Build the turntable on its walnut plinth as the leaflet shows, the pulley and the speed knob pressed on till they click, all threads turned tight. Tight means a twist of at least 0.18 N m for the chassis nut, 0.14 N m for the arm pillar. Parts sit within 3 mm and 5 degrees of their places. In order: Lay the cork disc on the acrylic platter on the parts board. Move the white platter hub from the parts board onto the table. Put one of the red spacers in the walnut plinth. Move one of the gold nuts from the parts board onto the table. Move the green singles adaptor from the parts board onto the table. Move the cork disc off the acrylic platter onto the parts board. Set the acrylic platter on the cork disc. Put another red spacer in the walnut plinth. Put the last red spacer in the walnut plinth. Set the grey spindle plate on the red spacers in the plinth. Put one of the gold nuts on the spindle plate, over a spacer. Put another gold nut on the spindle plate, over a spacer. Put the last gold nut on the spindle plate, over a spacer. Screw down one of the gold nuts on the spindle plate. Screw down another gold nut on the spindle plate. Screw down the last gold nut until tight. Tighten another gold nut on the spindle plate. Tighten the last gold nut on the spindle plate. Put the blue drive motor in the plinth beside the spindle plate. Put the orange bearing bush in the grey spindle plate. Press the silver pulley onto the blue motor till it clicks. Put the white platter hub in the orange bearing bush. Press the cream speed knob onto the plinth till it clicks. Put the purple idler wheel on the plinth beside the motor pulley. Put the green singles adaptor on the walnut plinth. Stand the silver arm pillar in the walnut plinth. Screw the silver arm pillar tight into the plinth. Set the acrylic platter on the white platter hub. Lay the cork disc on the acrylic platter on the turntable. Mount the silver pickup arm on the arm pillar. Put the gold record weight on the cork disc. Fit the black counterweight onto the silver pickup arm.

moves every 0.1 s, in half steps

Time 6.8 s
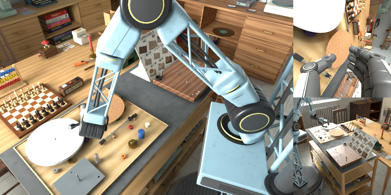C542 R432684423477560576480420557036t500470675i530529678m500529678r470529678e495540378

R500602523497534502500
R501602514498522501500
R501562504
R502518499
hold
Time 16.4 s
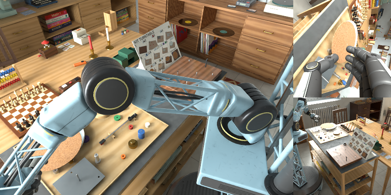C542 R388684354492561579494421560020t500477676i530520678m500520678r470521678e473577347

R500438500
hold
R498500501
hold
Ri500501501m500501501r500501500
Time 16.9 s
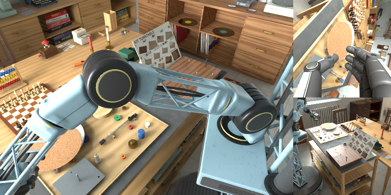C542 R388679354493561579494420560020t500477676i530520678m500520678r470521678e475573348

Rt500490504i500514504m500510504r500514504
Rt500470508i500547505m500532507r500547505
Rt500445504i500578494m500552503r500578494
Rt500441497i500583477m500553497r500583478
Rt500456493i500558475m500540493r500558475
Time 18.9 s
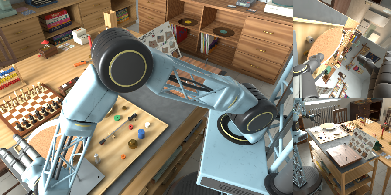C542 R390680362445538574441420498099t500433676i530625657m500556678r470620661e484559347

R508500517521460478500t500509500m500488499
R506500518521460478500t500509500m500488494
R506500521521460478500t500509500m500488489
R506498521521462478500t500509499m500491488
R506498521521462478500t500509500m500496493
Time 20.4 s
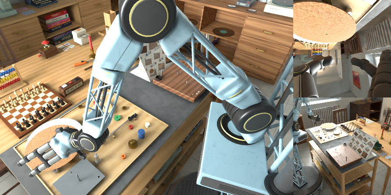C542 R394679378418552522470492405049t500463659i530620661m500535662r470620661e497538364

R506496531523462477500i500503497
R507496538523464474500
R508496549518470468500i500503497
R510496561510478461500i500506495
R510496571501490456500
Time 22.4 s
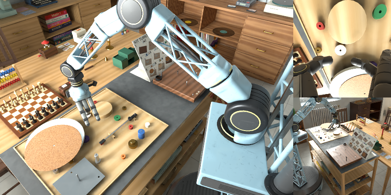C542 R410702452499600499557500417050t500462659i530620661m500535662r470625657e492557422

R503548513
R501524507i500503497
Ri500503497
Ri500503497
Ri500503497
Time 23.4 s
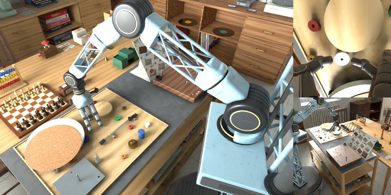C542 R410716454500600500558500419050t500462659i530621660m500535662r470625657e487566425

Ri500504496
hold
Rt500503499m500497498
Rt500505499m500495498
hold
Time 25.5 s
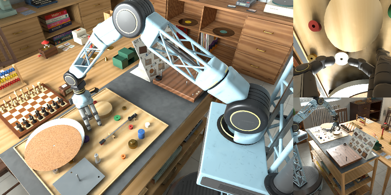C542 R410716454500600500558500419034t500469658i530606671m500526660r470605671e487565425

R500494500i500497502r500493504
R500492500i500496502r500496502
R501472502i500499501
R505432503500502500500i500499500r500498500e522458486
R527412515500512500500e536438484
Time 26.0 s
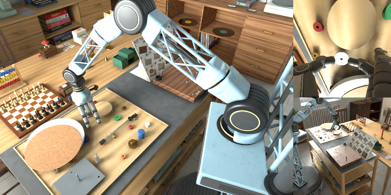C542 R411709454500600500558500418034t500469658i530603673m500526660r470598675e490561423

R562424530500528500500i500501499r500497501
R591454548499544498500i500498501
R605478560499552498500
R610492559499552498500
R611500560499552498500
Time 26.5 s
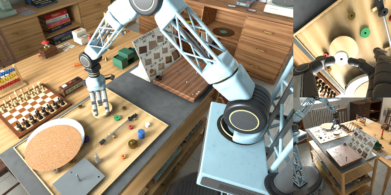C542 R431697465499600500528500404034t500469658i530601674m500526660r470595676e503546424

R611500557499554498500e537472512
R611500560499554498500e533474510
R610500559502554499500e534478514
R611502560502554499500e536480517
R611502560499552498500e534486521
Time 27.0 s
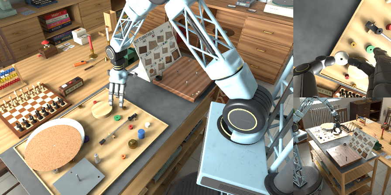C542 R463698482499600500473500404034t500469658i530600674m500526660r470595676e513539429

R609506557499550498500
R600522553500548497500
R585548543502540499500
R558562531500528500500t500510496i500498500m500487495
R530562515500514500500t500507499m500494500
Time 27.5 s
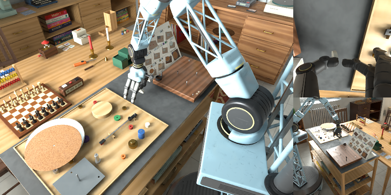C542 R487706494500600500438500422006t500479654i530599675m500509652r470595676e518541438

R507550505t500495504i500525482m500507508r500530481
R499528498t500497504i500527482m500505508
Rt500500503m500502506
R502500499t500506501m500497502
Rt500507500m500495500
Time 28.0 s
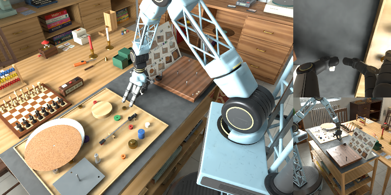C542 R488713495500600500437500423007t500480658i530625657m500511660r470624658e517545442

Rt500506500m500496500
Rt500505500
R500494500t500499500m500507500
R500482500t500494500m500511500
R500472500t500490500m500513500
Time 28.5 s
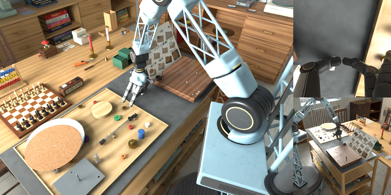C542 R488712495500600500437500422005t500484658i530625657m500513660r470624658e517544441

R500470503t500489500m500512500
R499472508t500488501m500512500
R498480517t500489502m500510500
R497490522
R497498525t500496501
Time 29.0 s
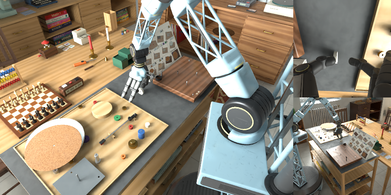C542 R487706498500600500437500422037t500469659i530625657m500529660r470624658e519542440

R497502528t500498499
R498502527
R500502523
R498500514
hold
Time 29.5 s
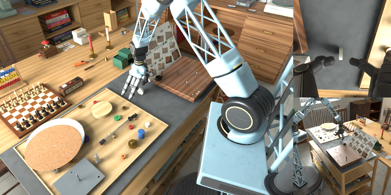C542 R487706504500600500437500423040t500467658i530625657m500530660r470624658e519544443

R499500498
hold
R500508500
R500528500
R498540497
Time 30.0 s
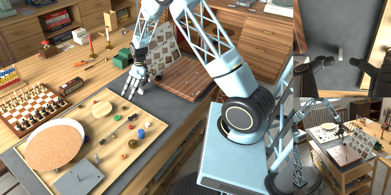C542 R487707504500600500437500422040t500467658i530625657m500530660r470624658e519546444

R494536492
R490520487
R488510484
R486502483
R486500483
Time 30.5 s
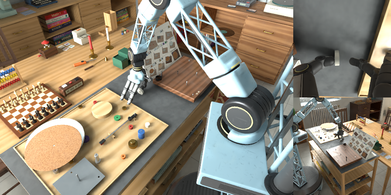C542 R484714501500600500437500422040t500467658i530625657m500530660r470624658e516549445

R489498486e487500487
R494500492
hold
hold
hold
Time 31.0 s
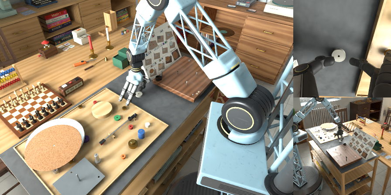C542 R483714499500600500437500422040t500467658i530625657m500530660r470624658e514549443

hold
R470474491t500502500m500499500
R434452481500498500500t500505500m500496500
R404456471500496500500t500504499i500499501m500495498r500499500
R391478468500496500500t500501500i500499500m500499500r500501499
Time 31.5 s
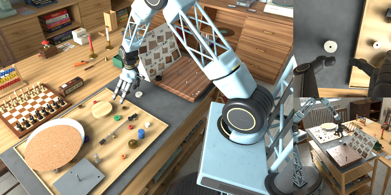C542 R471707495500600500438500422033t500470658i530625657m500527660r470623658e511547437

R387490469499496498500t500500499m500498499r500501499
R384490466500496500500t500504498i500498502m500493497r500500499e445528462
R384490466500494500500t500501500i500503497m500499500r500503497
R386492468t500502500i500503497m500497500r500502498
R387494469501496502500t500499501i500505496m500503502r500503497
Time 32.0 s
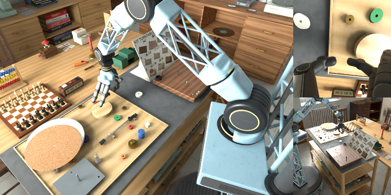C542 R443705488501600500441500419028t500472657i530621661m500523658r470620662e497554428

R391494468501496502500r500503497
R417502476
R448516485500498500500r500503497
R464520490
R467518490500498503500r500503497
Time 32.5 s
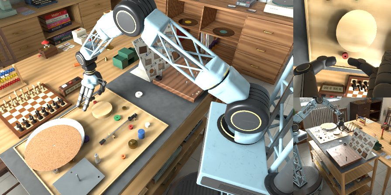C542 R421706481501600500443501418030t500472658i530623659m500525660r470617664e488564424

R479510493
R494504499r500505496
hold
hold
R500528500r500505496e489518499
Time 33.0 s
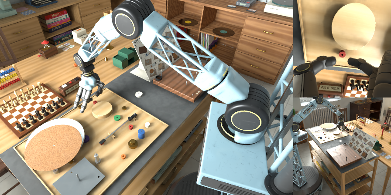C542 R418708481500600500443500418031t500471658i530623659m500526660r470619662e487565424

R500552500r500505496
R500544500
R500514500
R502498499r500502498
hold
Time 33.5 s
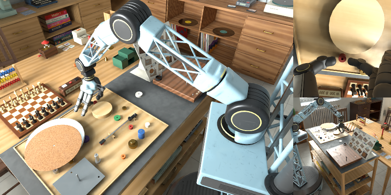C542 R418715481500600500443500418031t500471658i530623659m500526660r470623659e485570425

hold
hold
Rt500504500m500497500r500502498
Rt500505500m500495500
hold
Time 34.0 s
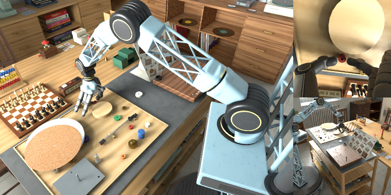C542 R418715481500600500443500418024t500475658i530623659m500522660r470622660e485570425

Rt500504500m500495500
Rm500495500
Rt500503500m500495500
Rt500503500m500495500
Rt500504500m500495500
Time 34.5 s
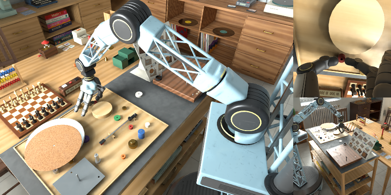C542 R418715481500600500443500418016t500478658i530623659m500517661r470622660e485570425

Rt500501499i500501499m500497498r500502498
Rt500503498i500498502m500493496r500499501
Rt500505496i500493506m500490494r500495504
Ri500491507m500491495r500492506
Rt500507496i500491507m500490495r500491507
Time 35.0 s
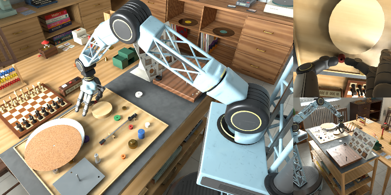C542 R418715481500600500443500418015t500478658i530615665m500516660r470615665e485570425

Ri500493505r500492506
Rt500507497i500493505r500492505
Rr500497502
Ri500495503r500498501
R500498500i500498501r500496502
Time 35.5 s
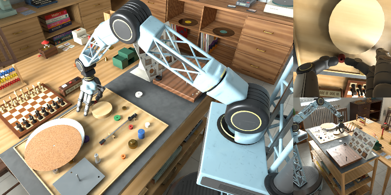C542 R418715481500600500443500418015t500478658i530606671m500517660r470607670e485570425

R500496500
R500494500i500497501r500495502
R500492500i500496502r500495502
R515474506i500496502r500495502
R542446515500504500500i500495503r500494503
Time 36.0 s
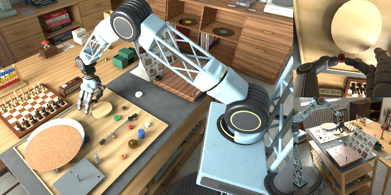C542 R420711481500600500443500418015t500478658i530602673m500517660r470599674e486568424

R578436528500508500500
R609454539500510500500
R627476545499510498500
R631484547499512498500e555452525
R631484547499512498500e554456524
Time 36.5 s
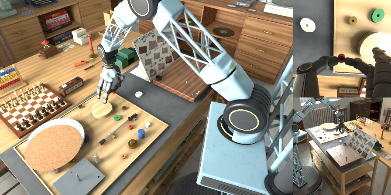C542 R450701492499600500435500424015t500478658i530598675m500516660r470595676e501551429

R630486545499512498500
R633486546499512498500
R633486546499512498500
R630484545502512499500
R630484545502512499500e560474524
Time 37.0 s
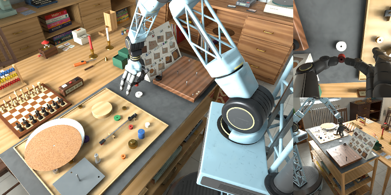C542 R485698504499600500428500431015t500478658i530598675m500516660r470595676e518541437

R631486547499512498500e558478525
R633486546499512498500e559480527
R631484547499512498500e562482527
R631484544499512498500e562484527
R631486544500512500500e562488527
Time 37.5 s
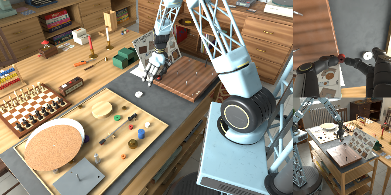C542 R520694516500600499420499439015t500478658i530598675m500516660r470595676e535535445

R631486547502512499500
R631484547500512497500
R630484545499512498500
R633486546500512500500
R633486546502512499500
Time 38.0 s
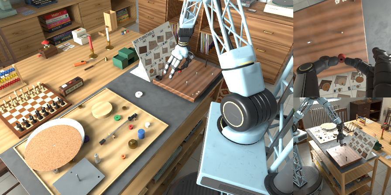C542 R555690528500600500414499449015t500478658i530598675m500516660r470595676e552533452

R630488545502512499500e555506528
R627492545500512500500e552512530
R605504537499510498500
R566522522
R534534511502504499500
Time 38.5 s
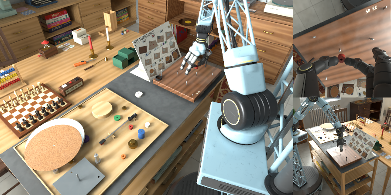C542 R581692537500600499410499455015t500478658i530598675m500516660r470595676e565537460

R527540509
R522530508
R510516503
hold
R499498498
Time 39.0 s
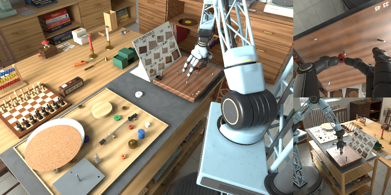C542 R584697538500600500410500456015t500478658i530598675m500516660r470595676e567541464

hold
R495502497
R489506489
R487512487
R492516493
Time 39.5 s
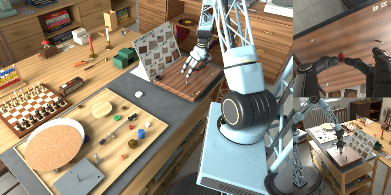C542 R582699537500600500410500456015t500478658i530598675m500516660r470595676e566541464

R499514498
hold
hold
hold
R500524500
R500544500
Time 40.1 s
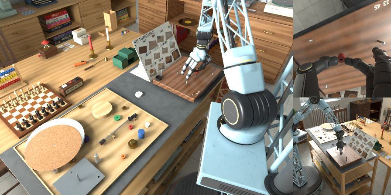C542 R582701537500600500410500456015t500478658i530598675m500516660r470595676e566542466

R500538500
hold
hold
hold
Rt500505497m500492497
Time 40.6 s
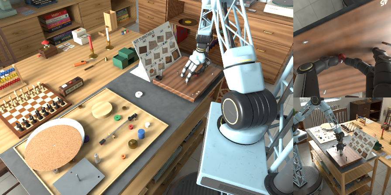C542 R582706537500600500410500456014t500478658i530598675m500516660r470595676e567545468

Rt500502499m500497499
Rt500499500m500501500
hold
Rt500498500
Rt500498500m500502500
Rt500496500m500504500
Rt500494500i500506497m500508500r500507497
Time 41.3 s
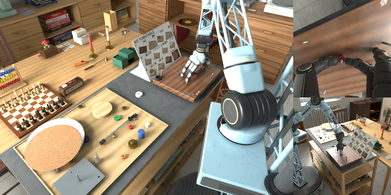C542 R582706537499600500410499456017t500477658i530598675m500517660r470595676e567545468

Rt500494500i500518488m500509500r500515491
Ri500518488r500517490
Rt500498500i500514490r500521485
Ri500511491r500514490
Ri500508493r500510492
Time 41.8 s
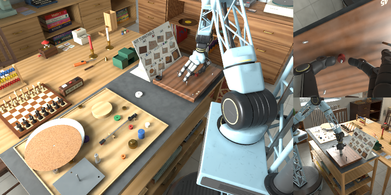C542 R582706537500600500410500456033t500470658i530619662m500527660r470619661e567545468

Rr500505496
R498492497
R484456490500498500500
R463424478500494500500e476448447
R429436459500488500500i500501500e461450441
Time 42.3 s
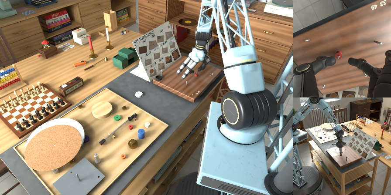C542 R579698535500600500411500455033t500470658i530624657m500527660r470624657e565539463

R403474444500484500500e453466450
R389502437499482498500
R388506435499482498500
R387508434498480501500
R387510434498480501500
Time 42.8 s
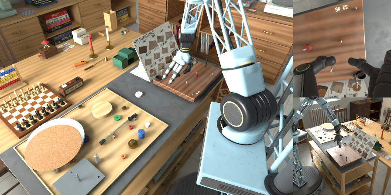C542 R551696519500600500419500441033t500470658i530625657m500527660r470624657e552533451

R390510434500482500500
R387510434500482500500e443496463
R388510435498480501500e442498465
R389510437498480501500e446500466
R388510435500482500500
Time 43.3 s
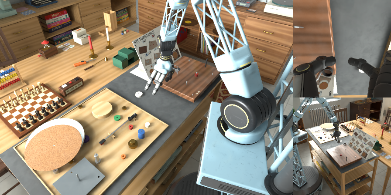C542 R521699501500600500431500427033t500470658i530625657m500527660r470624657e537532441

R388510433500482500500
R388510433498480501500
R390510434498480501500
R389510437501482502500
R388510435501482502500e442514459
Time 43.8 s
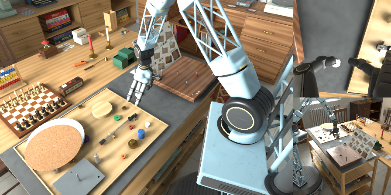C542 R495701486500600500443500418033t500470658i530625657m500527660r470624657e523534432

R390510434500482500500e442518459
R396512439498482501500e449520464
R421518455498486501500e460520478
R450522468500490500500
R463524478501494502500
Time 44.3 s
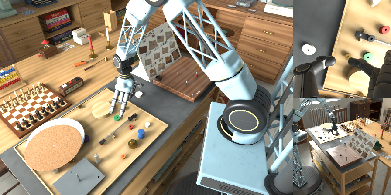C542 R469706470501600500457500410033t500470658i530625657m500527660r470624657e509539423

R468524482500496503500
R480516488
R495504497500498500500
hold
R500500500
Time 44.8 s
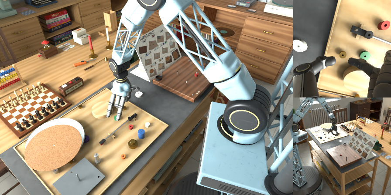C542 R464709468500600500459500409033t500470658i530625657m500527660r470624657e506542423

R500504500
R499514498
R495528497
R496536498
R497534500
